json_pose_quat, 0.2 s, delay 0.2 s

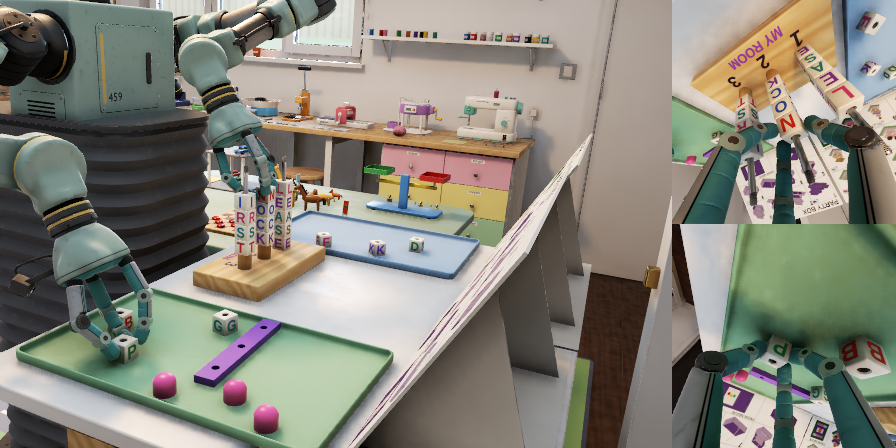R 448 -409 29, 50 2 -86, -4 100 -1, 21, tips 0 -31 148, 10 7 148, -10 6 148. L 436 -73 158, 50 -1 -86, 3 100 1, 26, tips 0 34 147, 13 -8 148, -12 -7 148. Base. Camera 959 -946 395, -38 88 -28, 91 41 5
{"right": {"position": [0.448, -0.409, 0.029], "rotation": [0.260, -0.022, 0.965, 0.003], "gripper": 0.021, "thumb": [0.000, -0.031, 0.148], "index": [0.010, 0.007, 0.148], "middle": [-0.010, 0.006, 0.148]}, "left": {"position": [0.436, -0.073, 0.158], "rotation": [0.261, 0.016, 0.965, 0.000], "gripper": 0.026, "thumb": [0.000, 0.034, 0.147], "index": [0.013, -0.008, 0.148], "middle": [-0.012, -0.007, 0.148]}, "base": [0.000, 0.000, 0.000]}

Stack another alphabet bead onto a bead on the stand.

{"right": {"position": [0.448, -0.409, 0.028], "gripper": 0.006, "thumb": [0.000, -0.022, 0.145], "index": [0.007, 0.000, 0.145], "middle": [-0.007, 0.000, 0.146]}, "left": {"gripper": 0.033, "thumb": [0.000, 0.040, 0.147], "index": [0.015, -0.009, 0.147], "middle": [-0.015, -0.008, 0.147]}}
